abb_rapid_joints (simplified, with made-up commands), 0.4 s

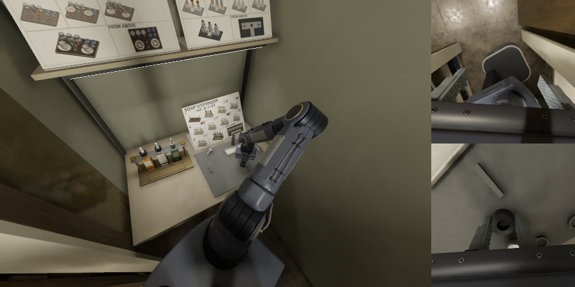R joints 86 38 36 105 -56 38 38, 257 -535 28, 0 1 -100, -81 -59 0, 34. L joints 6 -33 -12 112 -26 95 35, 168 385 390, 0 0 -100, 82 -57 0, 110. Torso joints 586. Base. Head -45 48. Camera 25 -57 778, 47 -47 -75, -71 -70 0
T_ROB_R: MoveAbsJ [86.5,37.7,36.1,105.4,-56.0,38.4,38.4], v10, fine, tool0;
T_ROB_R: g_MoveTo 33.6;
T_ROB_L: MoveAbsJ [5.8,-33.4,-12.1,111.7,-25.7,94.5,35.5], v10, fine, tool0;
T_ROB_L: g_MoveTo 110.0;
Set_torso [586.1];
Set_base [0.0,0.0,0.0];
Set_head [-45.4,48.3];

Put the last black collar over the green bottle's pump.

T_ROB_R: MoveAbsJ [86.9,35.8,37.6,106.0,-54.4,39.7,35.9], v20, fine, tool0;
T_ROB_R: g_MoveTo 0.0;
Set_base [0.0,-0.1,0.0];
